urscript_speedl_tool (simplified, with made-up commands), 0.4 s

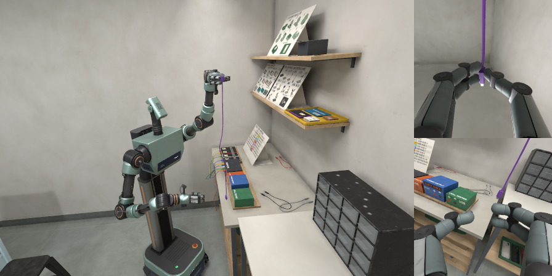R -81 759 1055, 92 18 34, 38 -27 -89, 24, tips 0 -21 130, 12 20 131, -12 20 131. L 59 105 1000, 20 0 -98, 98 0 20, 2, tips 0 9 145, 12 -10 147, -12 -11 147. Base. Camera 1800, -3 35 93, 100 8 0

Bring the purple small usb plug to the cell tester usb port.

right: speedl(in_tool([0.004, -0.002, 0.004, 0.00, 0.00, 0.00]), a=5)
right: rq_move(206)
right: set_thumb([0.000, 0.000, 0.000])
right: set_index([0.000, 0.000, 0.000])
right: set_middle([0.000, 0.000, 0.000])
left: speedl(in_tool([-0.001, 0.005, -0.005, 0.00, 0.00, 0.00]), a=5)
left: rq_move(255)
left: set_thumb([0.000, 0.000, 0.000])
left: set_index([0.000, 0.000, 0.000])
left: set_middle([0.000, 0.000, 0.000])
set_base([-0.061, -0.133, 0.222])
